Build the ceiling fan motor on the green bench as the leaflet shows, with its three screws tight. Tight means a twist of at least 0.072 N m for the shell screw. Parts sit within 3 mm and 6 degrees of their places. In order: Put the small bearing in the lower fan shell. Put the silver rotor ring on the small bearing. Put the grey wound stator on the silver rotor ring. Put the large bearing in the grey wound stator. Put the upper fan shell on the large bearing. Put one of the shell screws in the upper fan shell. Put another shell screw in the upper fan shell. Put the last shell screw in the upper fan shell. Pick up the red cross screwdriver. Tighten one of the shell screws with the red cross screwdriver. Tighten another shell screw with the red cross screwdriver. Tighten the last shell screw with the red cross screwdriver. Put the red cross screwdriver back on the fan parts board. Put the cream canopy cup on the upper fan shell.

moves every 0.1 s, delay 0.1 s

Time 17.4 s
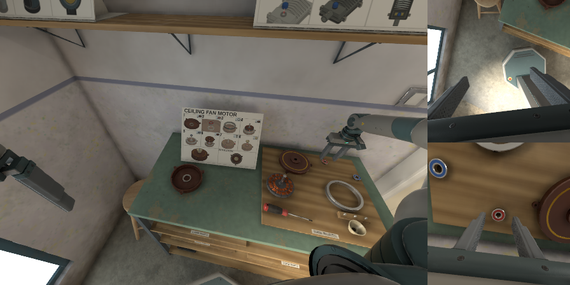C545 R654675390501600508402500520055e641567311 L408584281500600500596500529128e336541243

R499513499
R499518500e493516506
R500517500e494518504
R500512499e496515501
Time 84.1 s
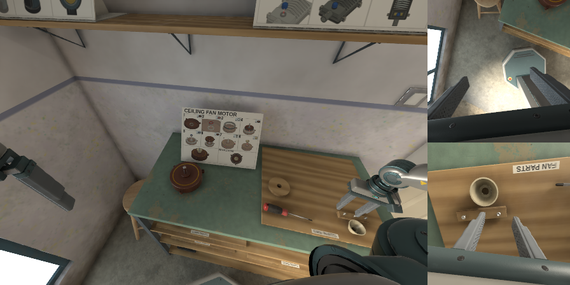C545 R638673319500600500411500545056e660549260 L408584281500600500596500529128e336541244

hold
hold
hold
R499500499500500500474
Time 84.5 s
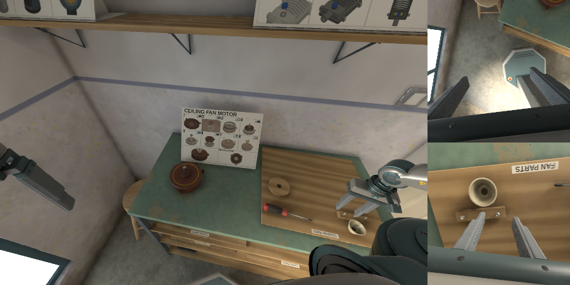C545 R637673319500600500411500545056e660549260 L408584281500600500596500529128e336541244

R500503498
R500506498
R501509498
R501510498
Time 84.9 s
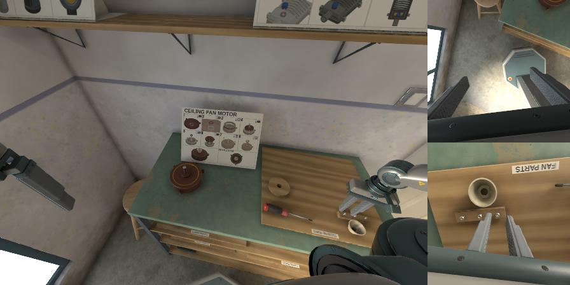C545 R637674319500600500411500545030e660549260 L408584281500600500596500529128e336541244

R501509498
R501508498
Re500505502
R500502499
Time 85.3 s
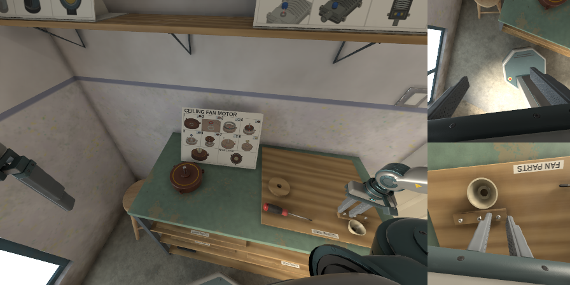C545 R637678319500600500411500545030e660550262 L408584281500600500596500529128e336541244

hold
hold
hold
R499499499500500499470
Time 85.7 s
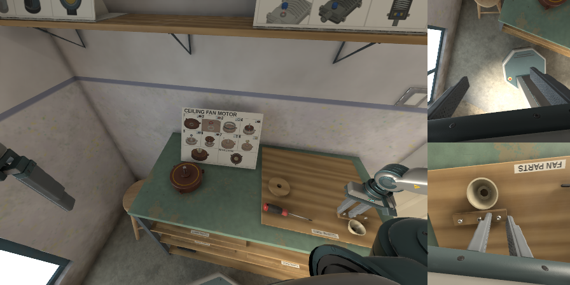C545 R638678319500600500411500545030e660551262 L408584281500600500596500529128e336541244

hold
hold
hold
R499497499
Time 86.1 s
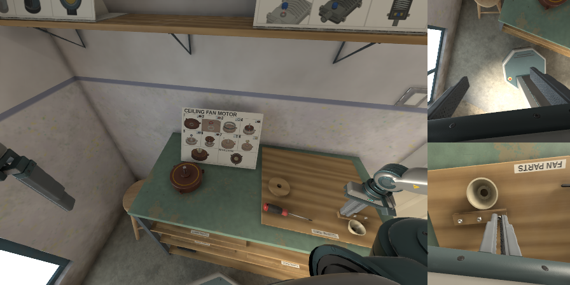C545 R638678319501600500411501545008e660551263 L408584281500600500596500529128e336541244

R495489500500502501500
R488479503501504501500
R469475510501507501500
R452477516500509500500
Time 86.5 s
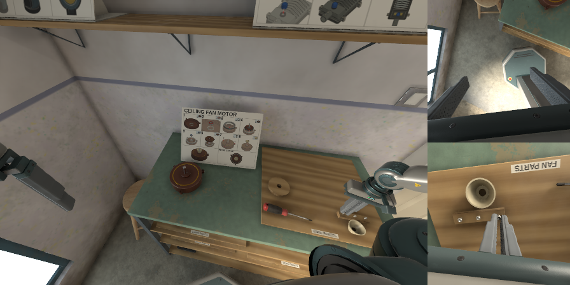C545 R635675320500600500412500547008e660551261 L408584281500600500596500529128e336541244

R438484521500509500500
R432489524500508500500
R430493524500508500500
R430495524500508500500
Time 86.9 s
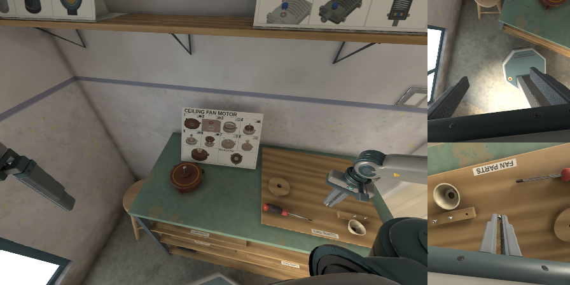C545 R616670327500600500417500556008e659553269 L408584281500600500596500529128e336541244

R430497523500508500500
R429497524500509501500
R429497524500509501500e473522563
R429497524501509501500e468519564
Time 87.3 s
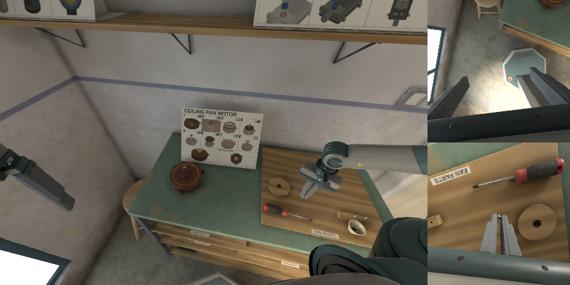C545 R594669335500600500423501564008e654561287 L408584281500600500596500529128e336541244

R429497524501509500500
R429497524501509500500
R429496524500510500500
R430496524500509500500
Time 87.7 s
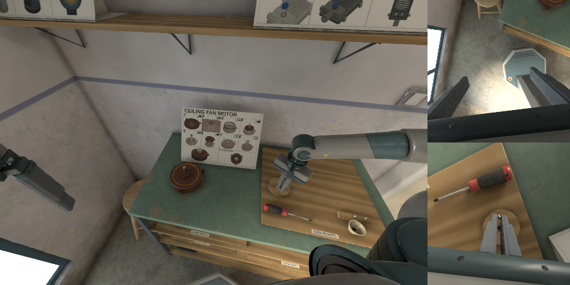C545 R571668343500600500430500571008e643567308 L408585281500600500596500529128e336541243

R430497524500509501500
R429497524501509501500
R429497524501510501500
R429497523501510500500e437511547
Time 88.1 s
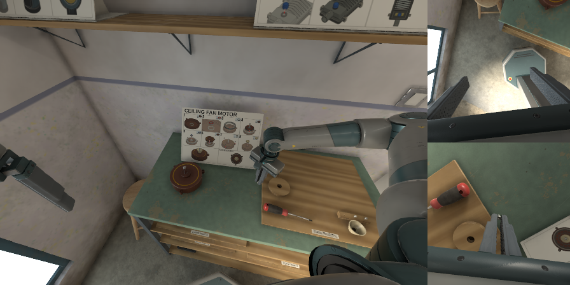C545 R548668352500600500438500578008e627573326 L408585281500600500596500529128e336541243

R430497524500509500500
R430497524500509500500
R430497524500509501500
R430497524501509501500
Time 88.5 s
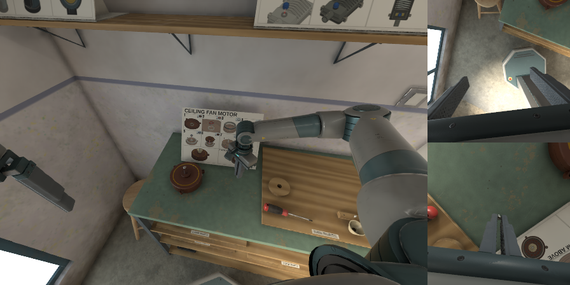C545 R525667360501600499447501585008e607576341 L408585281500600500596500529128e336541243

R430497524501508501500
R431499524501508500500
R432503523501508500500
R437508521501509500500
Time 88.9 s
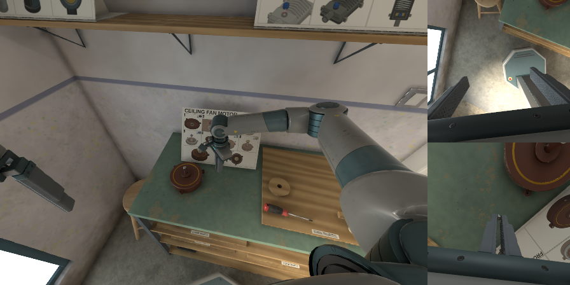C545 R502667369500600499455501589008e585579350 L408585281500600500596500529128e336541243

R452515516501509501500
R469518511501508501500
R486514506
R496507502501503501500
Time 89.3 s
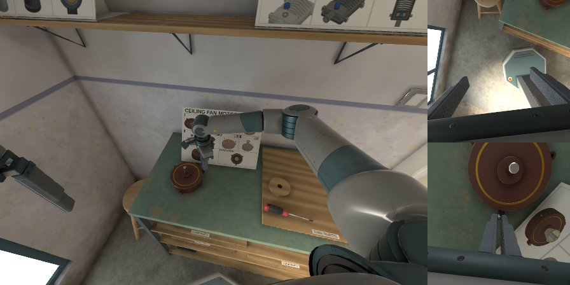C545 R487672374501600499464501593008e568583353 L408585281500600500596500529128e337541243

hold
hold
hold
hold
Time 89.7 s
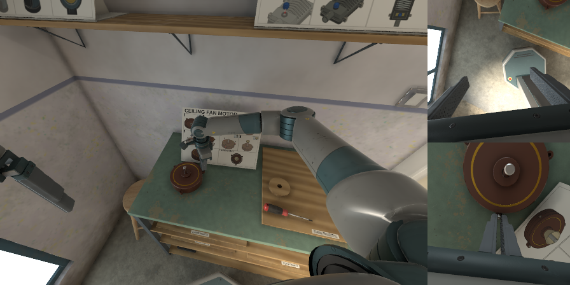C545 R486673374500600500466500594008e566585353 L408585281500600500596500529128e336541243

hold
hold
R503499499
hold
hold
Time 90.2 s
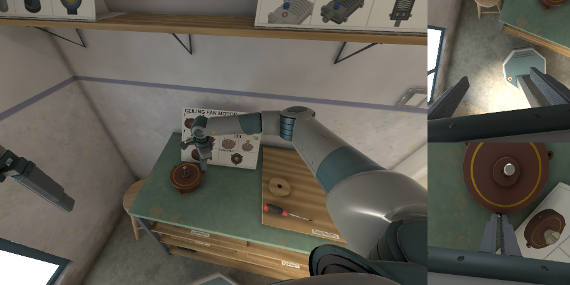C545 R486673374500600500466500594008e566585353 L408585281500600500596500529128e337541243

hold
hold
R501501500500500499500
R501503500
R501505500
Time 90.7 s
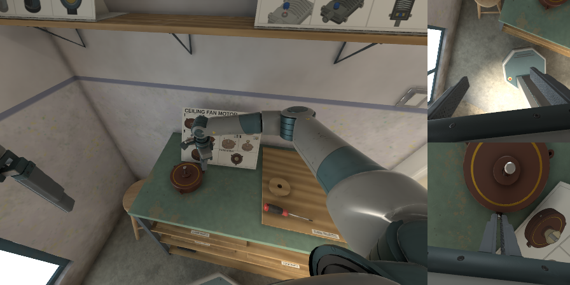C545 R486673374500600500466500594008e566585353 L408585281500600500596500529128e337541243

R501506500
R501506500
R501507500
R501507500
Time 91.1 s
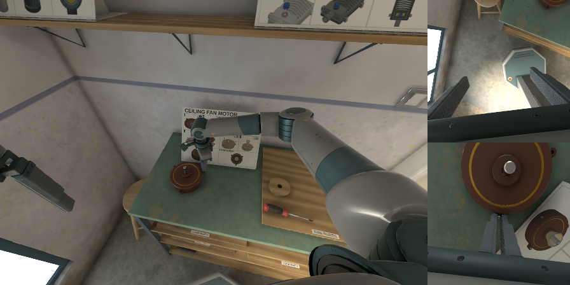C545 R486675375501600500466500594008e565586352 L408585281500600500596500529128e337541243

R501507500
R501505500
R501503499
R501501499501500501500
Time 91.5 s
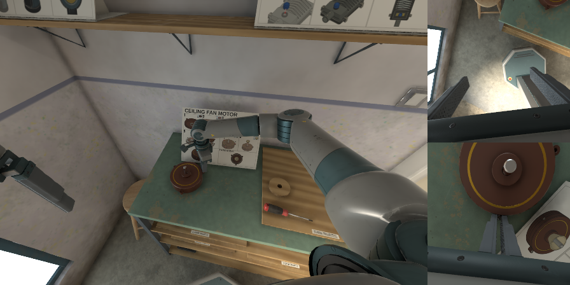C545 R486677375501600499466501594008e564587352 L408585281500600500596500529128e337541243

R501499499
hold
hold
hold
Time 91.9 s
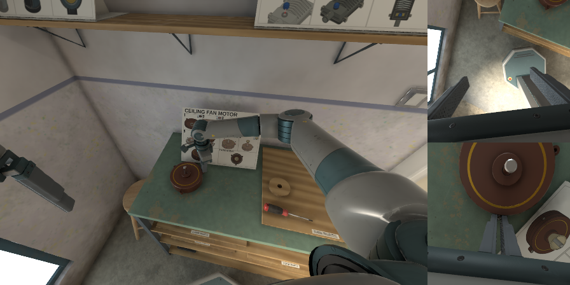C545 R486677375501600500466500594008e565587352 L408585281500600500596500529128e337541243

hold
hold
R501498499500500500522
R501497499
R501496500
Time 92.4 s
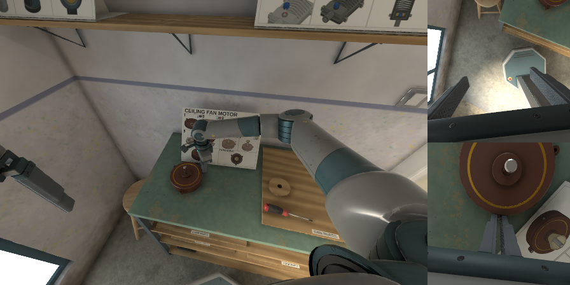C545 R486677375501600500466500594019e565587352 L408585281500600500596500529128e337541243

R501494499
R506487498500499500500
R513479495500497500500
R530476489500495500500
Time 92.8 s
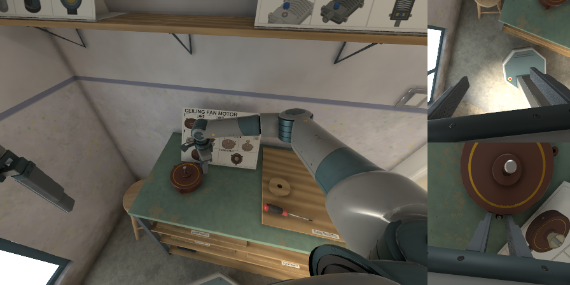C545 R486676374501600500465500594030e565586352 L408585281500600500596500529128e337541243

R547479482500493501500
R561485477500493501500
R568491475500493500500
R569495474499494500500
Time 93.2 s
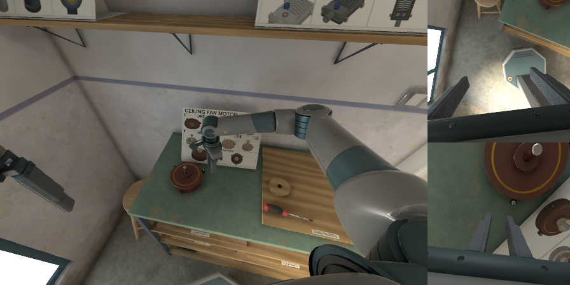C545 R499669370500600500459500591030e580582351 L408585280500600500596500529128e337541243

R570498473499494500500
R569499473499493500500
R570499473499493499500
R570499473499493499500e559487467
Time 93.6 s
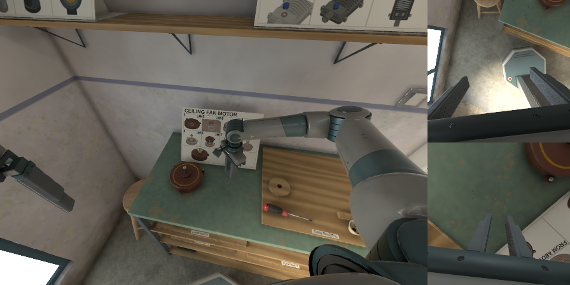C545 R521668362499600501453499588030e602579343 L408585281500600500596500529128e336541243

R570499473499493499500
R569499474500493500500
R569499473500493500500
R569499473500493500500
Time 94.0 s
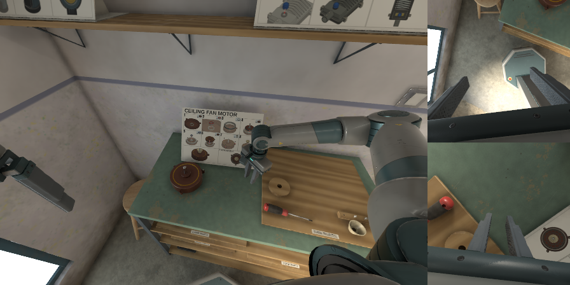C545 R543668353500600500446500584030e622575331 L408585281500600500596500529128e336541243

R569499473499493500500
R569499473499493500500
R569499473499493499500
R568498474500493499500
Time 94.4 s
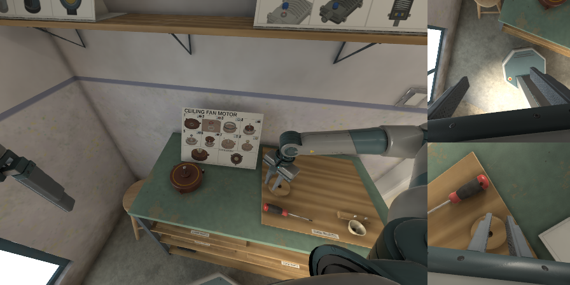C545 R566668345499600500439500579030e639570313 L408585281500600500596500529128e336541243

R568498473500493499500
R568498473500493500500
R569498473500493500500
R569499474500492500500
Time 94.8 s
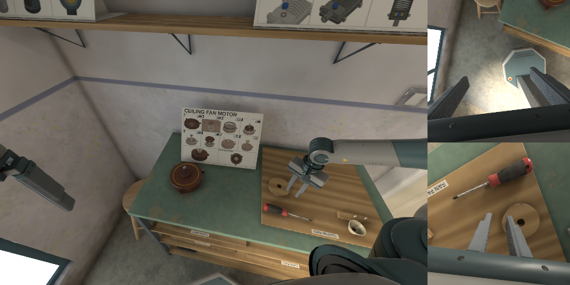C545 R588668336500600500433500574030e651563293 L408585281500600500596500529128e336541243

R569499474500492500500e519478442
R569499474500493500500e515480443
R569499473500494499500
R568499473500494499500
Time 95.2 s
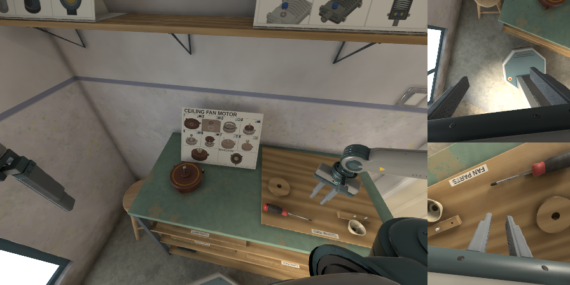C545 R611667328499600500426500568030e658555273 L408584281500600500596500529128e336541243

R568501473500494499500
R566505474500494500500
R562509477500493500500e501490473
R548513481500493500500
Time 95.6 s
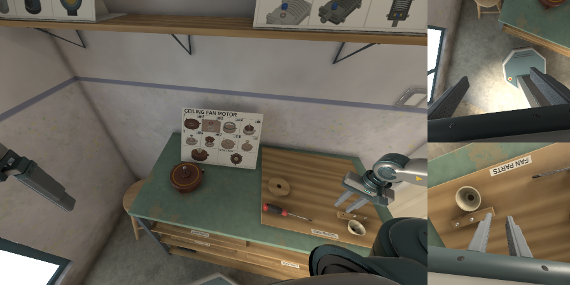C545 R633668320499600500422500563030e660549258 L408585281500600500596500529128e336541244

R533515487500493499500
R517511492
hold
R502502498
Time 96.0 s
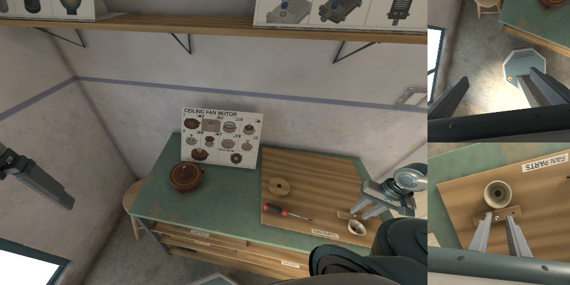C545 R646672315499600500418500557030e660547254 L408584281500600500596500529128e336541244

hold
R500499499
hold
hold
hold
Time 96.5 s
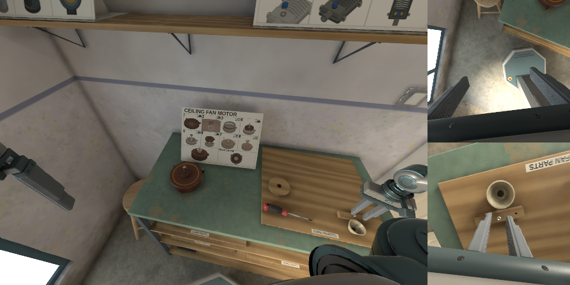C545 R647673315500600500417500556030e660547255 L408584281500600500596500529128e336541244

R498499499
hold
hold
hold
hold
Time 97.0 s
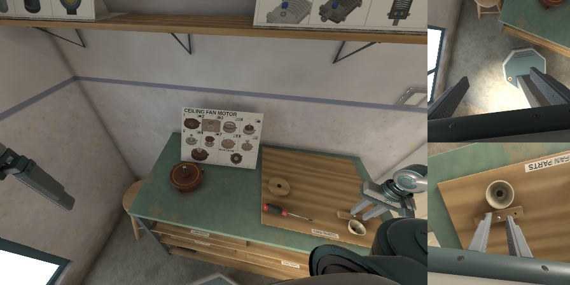C545 R646673315500600500417500556030e660547255 L408584281500600500596500529128e336541244

R499504499
R499509498
R499513498
R499512497
R499508499
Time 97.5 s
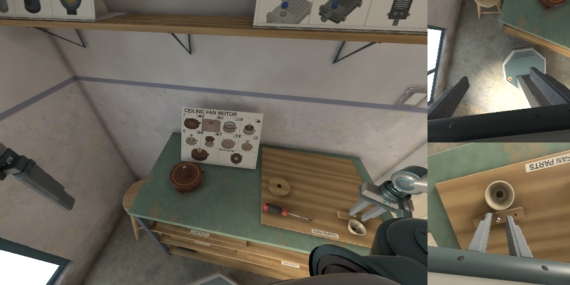C545 R646676315500600500417500556030e660548256 L408584281500600500596500529128e336541244

hold
hold
hold
R500499498500500500470
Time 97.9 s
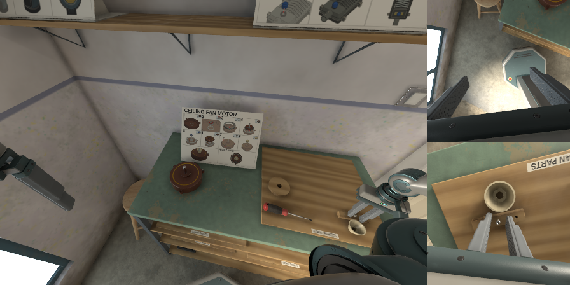C545 R646678314500600500417500556030e660549258 L408584281500600500596500529128e336541244

hold
hold
hold
R499498499
R497490500500502500500
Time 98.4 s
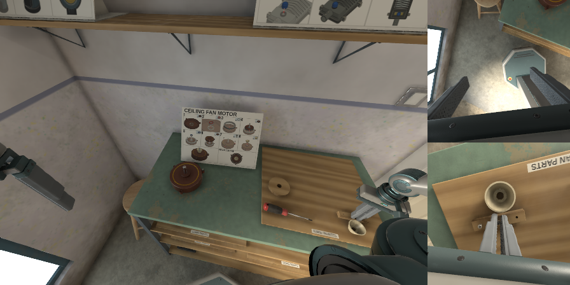C545 R646678314500600499417500556008e660549258 L408584281500600500596500529128e336541244

R492481503501505500500
R476476510501509500500
R458476518500513500500e500504508
R444482524500515500500e499511522
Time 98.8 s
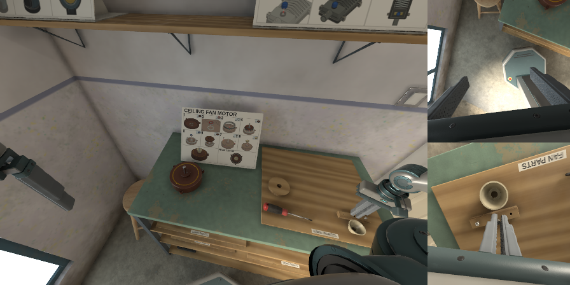C545 R642673316500600500421500561008e660547256 L408584281500600500596500529128e336541244

R437487528500514500500e497517534
R435492530500513500500e496519541
R434494529500513501500
R434495529500514501500
